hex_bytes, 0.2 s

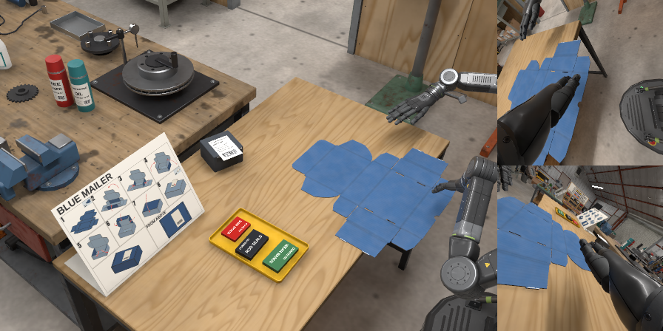R 600 1219 1541, -31 93 -20, -82 -36 -44, 29, tips 57 104 73, 27 143 97, 4 153 102, -18 142 102, -39 120 89. L 656 1203 1107, 3 97 -25, 12 -26 -96, 30, tips 55 -104 74, 27 -143 97, 4 -154 102, -18 -145 97, -39 -120 89. Base. Camera 2093, 0 68 74, 100 0 0

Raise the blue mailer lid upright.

7437C39197FC7FA81DB337F680580C8008008008008008008037E980F8048117F77EF7809907FE7F4828B07800800800800800800800800800800800800800800800800800800
